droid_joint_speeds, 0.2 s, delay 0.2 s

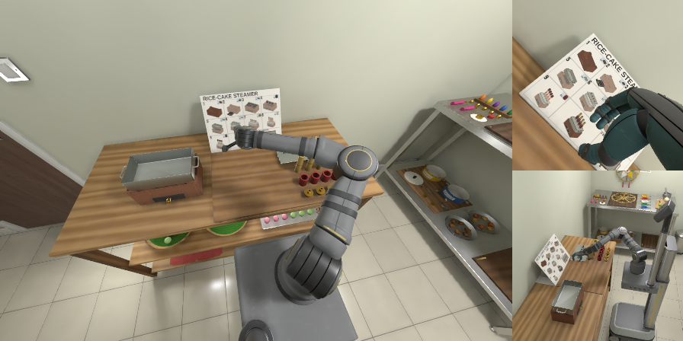R joints 50 67 91 110 -120 60 75, 585 103 200, 30 1 -95, 95 2 30, 30, tips 11 18 104, 18 61 105, 4 61 106. Torso joints 564. Base. Camera 14 143 710, 61 -13 -79, -20 -98 0

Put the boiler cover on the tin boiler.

[0.28, 0.20, -0.12, -0.15, -0.07, -0.05, 0.15, 0.48, 0.000, 0.000, 0.000, 0.000, 0.000, 0.000, 0.000, 0.000, 0.000, 0.001, 0.000, 0.000, 0.00]
